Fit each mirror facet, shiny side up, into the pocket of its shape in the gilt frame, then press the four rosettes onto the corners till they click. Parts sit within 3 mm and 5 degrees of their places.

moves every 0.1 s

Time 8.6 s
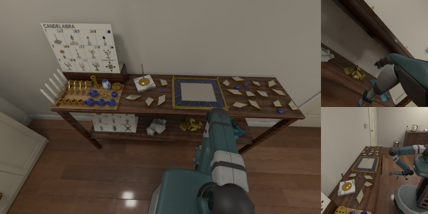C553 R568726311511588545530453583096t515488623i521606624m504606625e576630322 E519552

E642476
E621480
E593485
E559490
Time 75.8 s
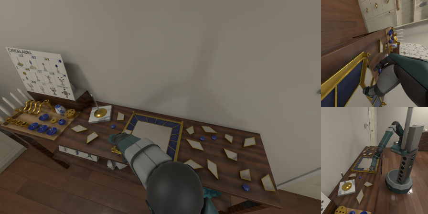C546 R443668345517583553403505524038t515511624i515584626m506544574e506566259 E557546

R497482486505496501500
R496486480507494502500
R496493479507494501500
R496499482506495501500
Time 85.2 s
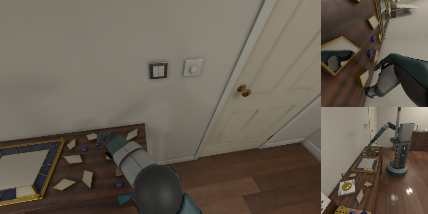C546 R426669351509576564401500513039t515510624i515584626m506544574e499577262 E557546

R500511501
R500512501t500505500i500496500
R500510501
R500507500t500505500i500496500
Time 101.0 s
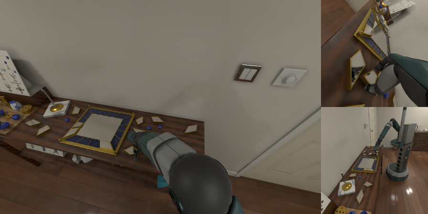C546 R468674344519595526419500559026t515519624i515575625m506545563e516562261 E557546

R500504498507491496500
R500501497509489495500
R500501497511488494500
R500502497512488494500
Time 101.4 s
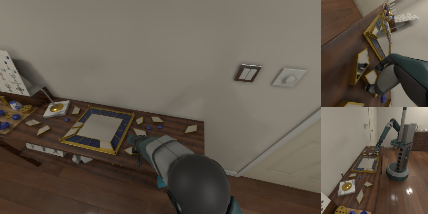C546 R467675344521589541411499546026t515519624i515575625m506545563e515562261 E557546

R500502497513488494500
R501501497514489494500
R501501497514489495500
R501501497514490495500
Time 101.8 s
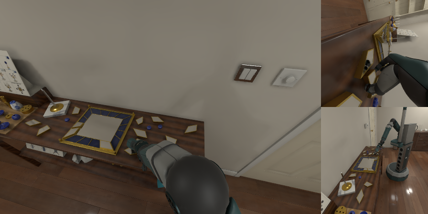C546 R468675343519579559405500532025t515519624i515575625m506545563e514562261 E557546

R500499498514492496500
R499492499512494497500
R497485500508496498500
R489480505502498499500
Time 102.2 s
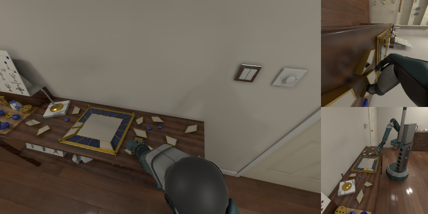C546 R467671343516564575402500520026t515519624i515575625m506545563e514561260 E557546

R479480511496499500500
R467484517492500501500
R458489520490501501500
R453492522489501500500
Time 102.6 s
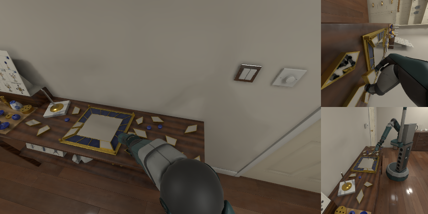C546 R454665350515572568402502520026t515519624i515575625m506545563e511563259 E557546

R453493521489501500500
R459496518490502500500
R468500513493502500500
R480503507496501500500
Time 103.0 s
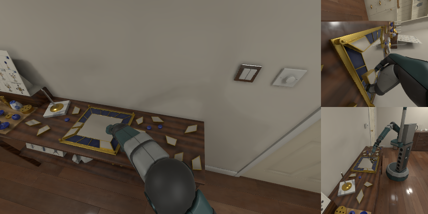C546 R439664357517580557403505522026t515519624i515575625m506545563e504574264 E557546

R490503502
R497501500
hold
hold
hold
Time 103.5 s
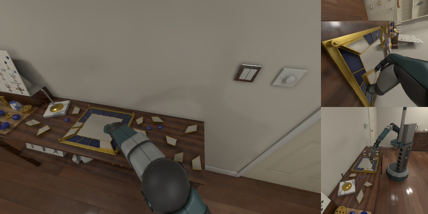C546 R435665359517581555403505522026t515519624i515575625m506545563e502577265 E557546

hold
R500500500
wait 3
R501503499
R501507499501499500500
R501511500
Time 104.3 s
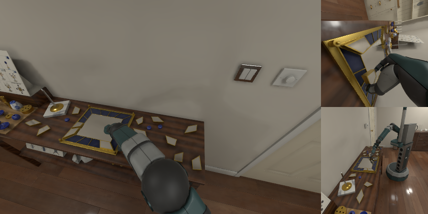C546 R435666359517581556403505522026t515519624i515575625m506545563e502577265 E557546

R501514500
R501511500
R501506500500500500500
R501504500
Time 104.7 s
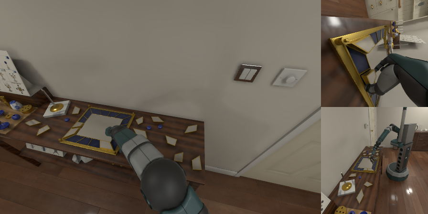C546 R435671359517581556402506521026t515519624i515575625m506545563e502579266 E557546

R501503500
R500502500
hold
R499502499t499510499
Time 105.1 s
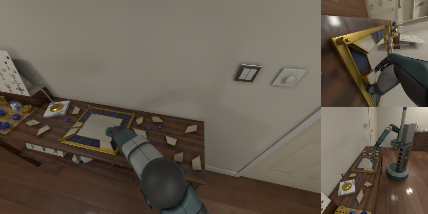C546 R435672359517581557402505522026t515519624i515575625m506545563e501580267 E557546

R498502499
hold
R499501499t501512498
R500502499
Rt501509498i501493499
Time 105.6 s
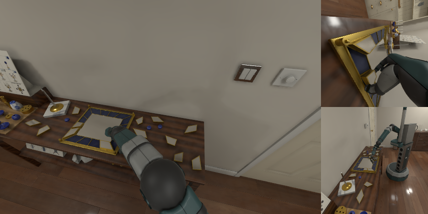C546 R435672359517581557402505521026t514518624i515574625m506545563e501580266 E557546

R501502500t500503500i500498500
Rt500499500i500501500
Rt500497500i500503500
Rt500495500i501506500
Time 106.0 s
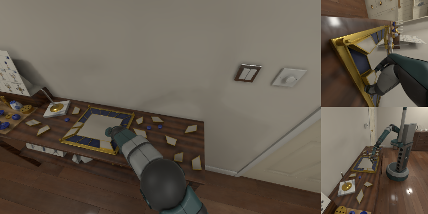C546 R435672359517581557402505521028t514516625i514574625m506545563e501580267 E557546

Rt500494500i501508500m500499505
Rt500496500i501509501m500499506
Rt501499500i501508501m500500506
Ri501507501m500500506
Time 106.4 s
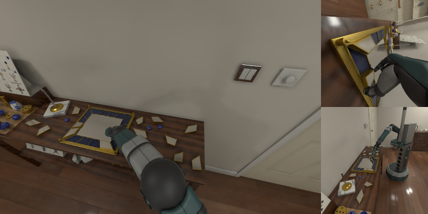C546 R435672359517581557402505521036t514511624i514581625m506544568e501580267 E557546

Rm500500505
Ri502504500m500499504
hold
Rm500500501
Ri502502500
Ri502501500
R500502500
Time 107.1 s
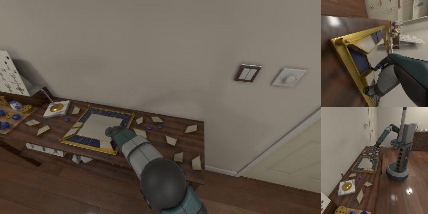C546 R435671359516581557402505522037t515512624i515584625m506544574e501580267 E557546

R500497500
R501491499499500499500t500498500i502503500
R503484501499502500500i500501500
R507480503498504502500i499500500
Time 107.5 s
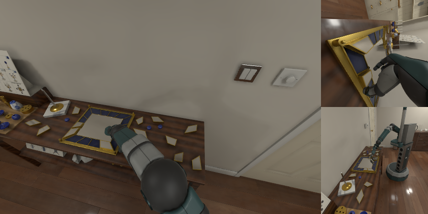C546 R435669359517581556403505522038t515511624i517586625m506544574e502578266 E557546

R513485507496508504500i498498500
R519492509494512506500
R522496512493514508500
R524499512492515508500
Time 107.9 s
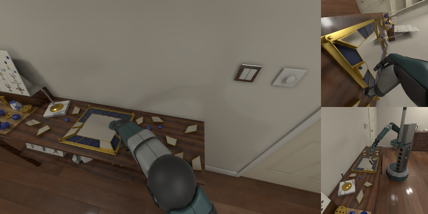C546 R441664361518586548406500535039t515510624i515584625m506544574e506575266 E557546

R525500512492516508500
R525500512493516509500
R525500512493516509500
R525500512493515508500
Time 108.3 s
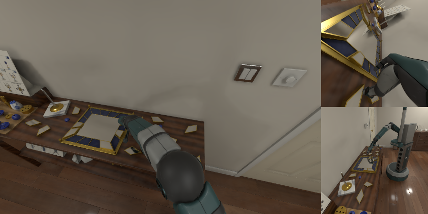C546 R452664366516593533417494556039t515510624i515584625m506544574e510574269 E557546

R526500512494515508500
R525500512494515509500
R525500512494516509500
R526501512494516509500
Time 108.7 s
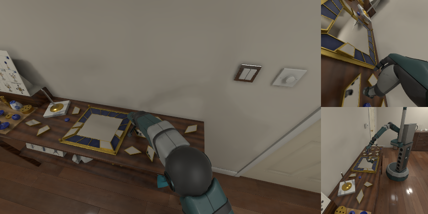C546 R463665371509598520436490576039t515510624i515584625m506544574e515574271 E557546

R526501512494516508500
R526500511494515508500
R526500511495516509500
R527501511495516509500
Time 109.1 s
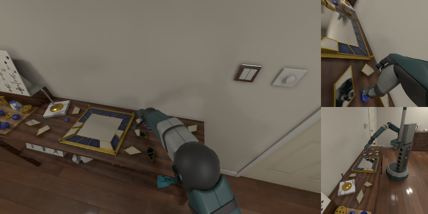C546 R474665376499599510458490590039t515510624i515584625m506544574e520574274 E557546

R526501511495516509500
R526501511495516509500
R526501511496516509500
R526501510496516509500
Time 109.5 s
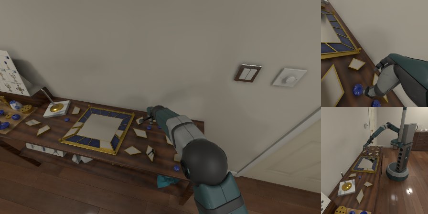C546 R484665380487599505482493598039t515510624i515584625m506544574e525575276 E557546

R527502510496516509500
R526502510496515508500
R523503509497513507500
R517505506497511506500
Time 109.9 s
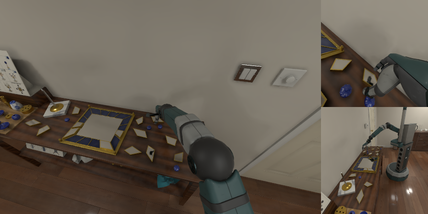C546 R493666384477597503503498600039t515510624i515584625m506544574e529576278 E557546

R511506504498507504500
R506505502
hold
R501501500
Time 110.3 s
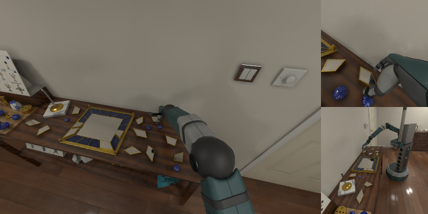C546 R497668385472596503511500599039t515510624i515584625m506544574e530577279 E557546

hold
hold
hold
R496502503
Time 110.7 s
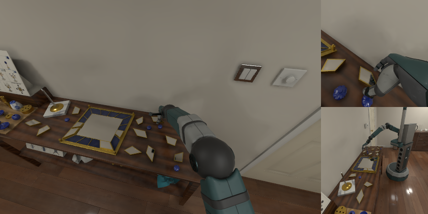C546 R497669385472596503511500599039t515510624i515584625m506544574e530577279 E557546

R492505507500499500500
R491510508
R493513506500499500500t500504500i500495500
R496511503
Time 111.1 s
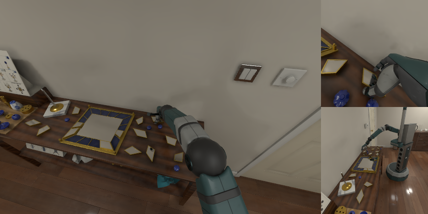C546 R493672388472596502510501600038t515510625i515583625m506544574e529583282 E557546

R498508501i500495500
R500504500t499504500i500495500
Ri500495500
Rt500504500i500495500
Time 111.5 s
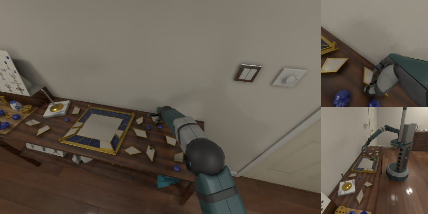C546 R493675388472596502510500600029t515515625i515576625m506544574e528585282 E557546

R500500500t500504500i500495500
Rt501500500i500498500
Rt500503499i500496499
Rt501507499i501493499m500500497
Rt500511498i501490498
R500500500500498498500m500500497
R499499500500495496500t500511498i501490498m500500497
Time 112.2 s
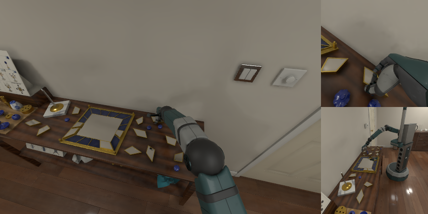C546 R493675388473596502508500600026t515517624i515573625m506544571e528585282 E557546

R497499500501492494500m500500497
R496499501501488491500t501511499i501489498m500500497
R495499501500486489500m500500497
R495499501501485489500
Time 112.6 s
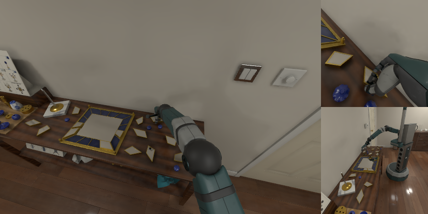C546 R492675389485599499492500600026t515517624i515573625m507544567e527587283 E557546

R495500500502485489500m500500497
R495500500502485489500
R496500499503485490500
R496500499504485490500m500501498
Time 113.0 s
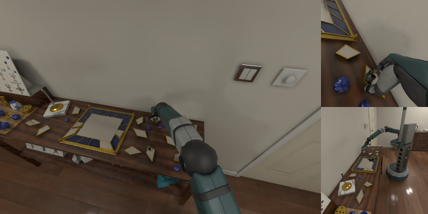C546 R491675389501600501469499595026t515517624i515573625m507544565e526589283 E557546

R496500499504485490500
R495500500505485490500
R496501499505485490500
R496500498506485490500
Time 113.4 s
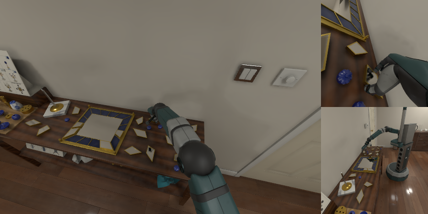C546 R489675389514599509451499587027t515517624i515573625m507545563e524589283 E557546

R496500498507485490500
R497501498508485491500
R498501498508486491500
R499501498509487491500
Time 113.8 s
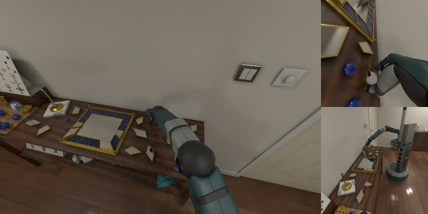C546 R488675389524594523433499574027t515517624i515573625m507545563e523587282 E557546

R499501497510487491500
R500501497510487491500
R500501497511488491500t499511498
R500502497512489492500
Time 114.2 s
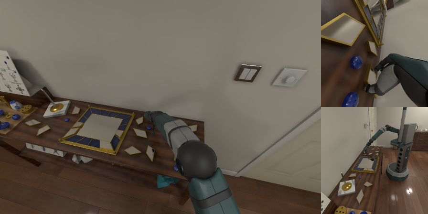C546 R488675388531584544418500557027t515517624i515573625m507545563e523583280 E557546

R500502497513489492500
R500501497514490492500
R500501497514491492500
R500499497514492493500
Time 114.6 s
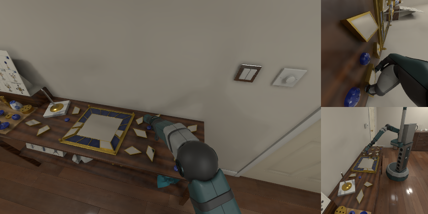C546 R488675388532571563411499546026t514517624i515573625m507545563e522581279 E557546

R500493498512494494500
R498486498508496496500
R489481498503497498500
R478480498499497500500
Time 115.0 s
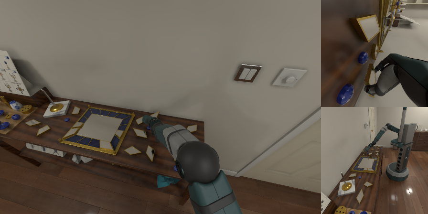C546 R487671388531559575408500538027t514517624i515573625m507545563e521578277 E557546

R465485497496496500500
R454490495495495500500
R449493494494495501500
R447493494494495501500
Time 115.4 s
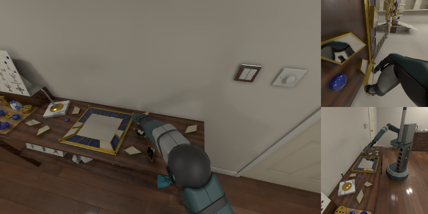C546 R468665386525564573405502531022t514520624i515570625m507545563e515579275 E557546

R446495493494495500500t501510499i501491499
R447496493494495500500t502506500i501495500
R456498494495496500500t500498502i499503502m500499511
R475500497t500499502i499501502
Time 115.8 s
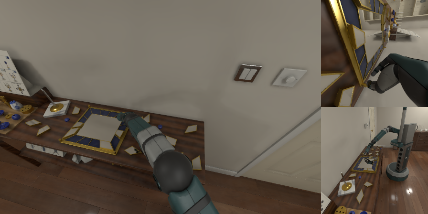C546 R447663384520570568403505524008t515530623i516561624m507544565e507587274 E557546

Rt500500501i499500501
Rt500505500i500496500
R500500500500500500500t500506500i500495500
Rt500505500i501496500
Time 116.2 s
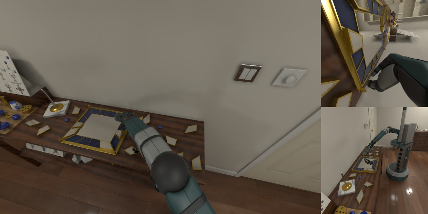C546 R445664383520571568403504523007t515530624i515561625m507544574e506589274 E557546

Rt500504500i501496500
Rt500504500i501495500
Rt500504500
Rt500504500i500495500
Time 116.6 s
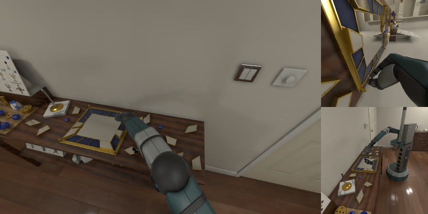C546 R445664384520571568403505524000t515536624i517555626m507544574e506589274 E557546

Rt500505500i500495500
R504499499500501500500t500488500i499512500
R510499498499502501500t500475500i499526500
R521499497497505502500t500472500i499529500
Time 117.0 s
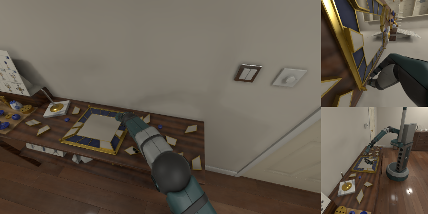C546 R447664383520571567403504525009t515529625i516563626m507544574e507587274 E557546

R533499496495508503500i500522499
R543499495494511505500i500510499
R548500495493512505500
R551500495493513505500
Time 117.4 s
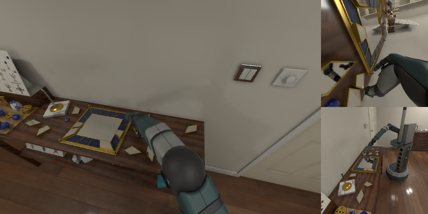C546 R463664381525578558408501539039t515510625i515584625m507544574e514578273 E557546

R552500495493514505500
R552500495493514505500
R552500495493514505500
R553501495493515505500
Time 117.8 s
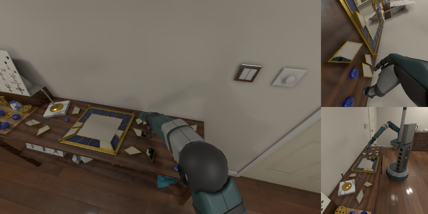C546 R483664378528584546416498554039t515510625i515584625m507544574e523570272 E557546

R553501495494515506500
R552500495494515506500
R553500495494515505500
R554500495494515505500
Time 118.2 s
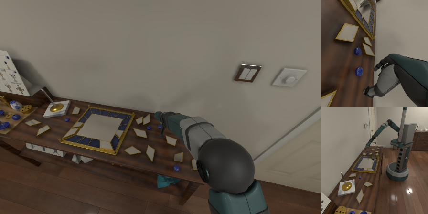C546 R507665375529591530433497574039t515510625i515584625m507544574e532565271 E557546

R553501495495516506500
R553501495495516506500
R553500495495516506500
R553501495496516506500
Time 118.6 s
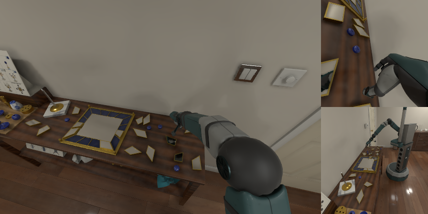C546 R529665372526595516453498588039t515510625i515584625m507544574e541561270 E557546

R552501495496516506500
R547502495496515505500
R538504496497512504500
R526506497498508503500
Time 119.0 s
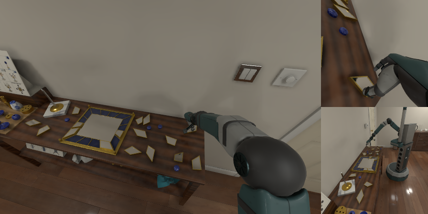C546 R548667369521598506473500596039t515510625i515584625m507544574e548561269 E557546

R514506498499504501500
R507504499
hold
hold
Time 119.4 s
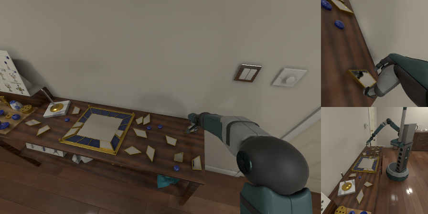C546 R552669369520598505476500597039t515510625i515584625m507544574e550561270 E557546

R500500500
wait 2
R498503500
R496507499
R496510499
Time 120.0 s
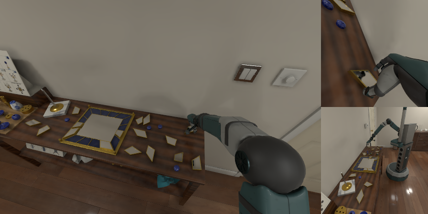C546 R551671368520598505476500597039t515510625i515584625m507544574e550562271 E557546

R497512499t500505500i500495500
R499510500
R500507500500500500500t500505500i500495500
Rt500504500i500495500
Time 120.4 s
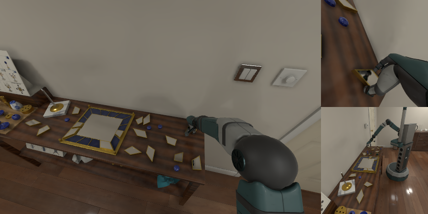C546 R550675368520598505476500597032t515514625i515579625m507544574e549564272 E557546

R500501500t500503500i500495500
Rt500503500i500495500
Rt500504500i500495500
Rt500499500i500498500
Rt500504499i500497499
Rt501508499i501493499m500500497
Rt501512498i501490498
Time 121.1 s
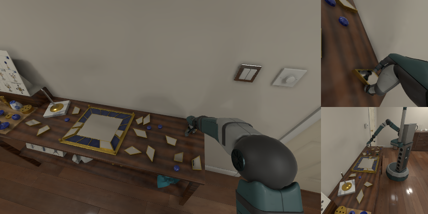C546 R550675369520598505476500597027t515517624i515574625m507544574e549564273 E557546

R500500500500502501500m500500497
R500500500500505503500t501511498i501489498m500500497
R501499500499509506500m500500497
R502499500499512509500m500500497
